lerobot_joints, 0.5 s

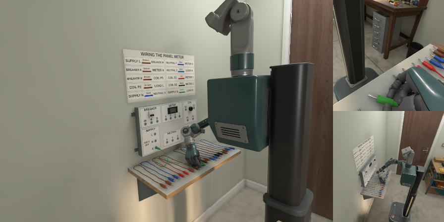R joints 67 44 -100 87 -62 79 103, 361 -148 -4, -39 -21 -90, -49 87 1, 1, tips 19 35 106, 19 56 107, 7 44 65, -10 41 58, -21 41 52. Torso joints 715. Base. Camera -235 580 474, 76 -63 -15, -64 -76 -6
{"j1.pos": 66.9, "j2.pos": 44.4, "j3.pos": -100.0, "j4.pos": 87.4, "j5.pos": -62.4, "j6.pos": 78.8, "j7.pos": 103.2, "grip.pos": 1, "thumb_x.pos": 18.6, "thumb_y.pos": 34.5, "thumb_z.pos": 105.9, "index_x.pos": 19.2, "index_y.pos": 56.3, "index_z.pos": 107.3, "middle_x.pos": 6.6, "middle_y.pos": 43.9, "middle_z.pos": 65.1, "ring_x.pos": -9.7, "ring_y.pos": 40.9, "ring_z.pos": 58.0, "little_x.pos": -21.3, "little_y.pos": 40.5, "little_z.pos": 52.5, "t1.pos": 714.9, "forward.pos": 0.0, "left.pos": 0.0, "turn_left.pos": 0.0}

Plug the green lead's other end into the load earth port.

{"j1.pos": 68.1, "j2.pos": 45.4, "j3.pos": -99.8, "j4.pos": 89.5, "j5.pos": -62.4, "j6.pos": 79.5, "j7.pos": 104.6, "grip.pos": 0, "thumb_x.pos": 20.6, "thumb_y.pos": 56.0, "thumb_z.pos": 91.9, "index_x.pos": 23.0, "index_y.pos": 36.3, "index_z.pos": 93.8, "middle_x.pos": 6.6, "middle_y.pos": 45.0, "middle_z.pos": 62.6, "ring_x.pos": -10.2, "ring_y.pos": 43.1, "ring_z.pos": 55.6, "little_x.pos": -21.5, "little_y.pos": 41.9, "little_z.pos": 50.4, "t1.pos": 714.8, "forward.pos": 0.1, "left.pos": 0.1, "turn_left.pos": 0.0}
